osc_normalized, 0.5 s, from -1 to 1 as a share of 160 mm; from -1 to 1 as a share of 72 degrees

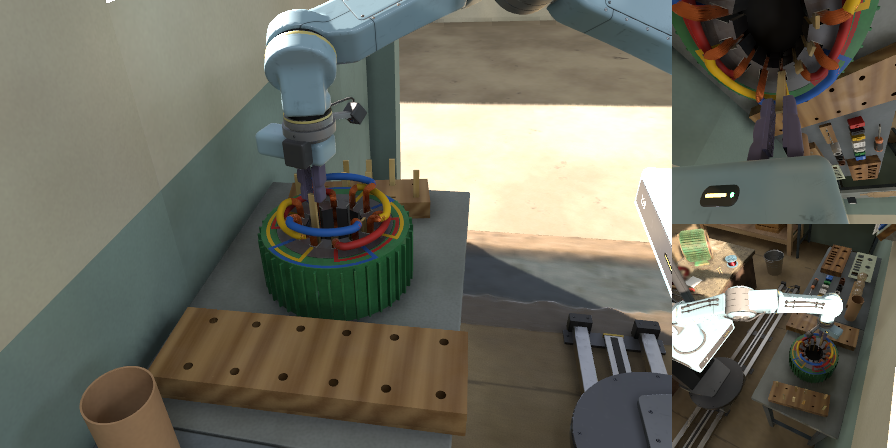R 685 233 184, 1 -2 -100, -96 26 -1, 10. Base. Camera 471 864 561, 24 -80 -55, -97 -24 -8

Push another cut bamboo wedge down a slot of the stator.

[-0.005, 0.001, -0.031, 0.000, 0.000, 0.000, 1.00, 0.000, 0.000, 0.000]
